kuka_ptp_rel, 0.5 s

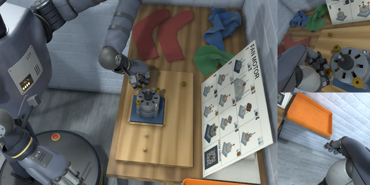R joints 99 76 -65 136 -96 93 -121, 404 -271 277, 0 0 -100, 100 0 0, 96, tips 15 -12 123, 21 106 124, 4 106 125, -13 107 122, -28 104 102. L joints 117 36 -123 131 78 -96 152, 419 208 118, 0 0 -100, -49 -87 0, 5, tips 15 -35 124, 24 -62 125, 6 -48 124, -10 -43 57, -22 -42 52. Torso joints 630. Camera 721 -523 1049, -24 58 -78, 92 38 0

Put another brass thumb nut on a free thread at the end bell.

R: PTP_REL {A1 0.02, A2 -0.04, A3 0.01, A4 0.02, A5 0.01, A6 0.04, A7 0.05}
L: GRIP(27.5)
L: SET_thumb({thumb_x -0.8, thumb_y 13.2, thumb_z 1.1})
L: SET_index({index_x 0.7, index_y -13.0, index_z 1.2})
L: SET_middle({middle_x -0.1, middle_y -21.2, middle_z 0.7})
L: SET_ring({ring_x 0.1, ring_y 2.1, ring_z 4.4})
L: SET_little({little_x -0.6, little_y -0.2, little_z 2.8})
